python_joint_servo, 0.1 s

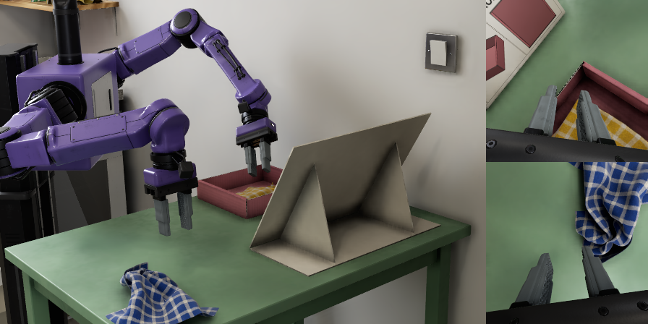R joints 117 97 73 102 -53 -121 -87, 408 -549 118, 5 -5 -100, -74 -68 0, 40. L joints 121 4 46 82 3 -32 95, 545 -125 106, 10 -67 -74, -89 27 -37, 29. Torso joints 664. Base. Camera 690 -2007 685, -9 95 -28, 100 9 -3
right.servo_j([2.048, 1.697, 1.269, 1.777, -0.930, -2.103, -1.515])
right.gripper.move(0.040)
left.servo_j([2.111, 0.064, 0.798, 1.436, 0.059, -0.552, 1.654])
left.gripper.move(0.029)
torso.move(0.664)
base.move(0.000, 0.000, 0.000)

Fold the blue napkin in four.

right.servo_j([2.054, 1.689, 1.261, 1.699, -0.954, -2.088, -1.595])
right.gripper.move(0.041)
left.servo_j([2.123, 0.041, 0.785, 1.461, 0.084, -0.455, 1.705])
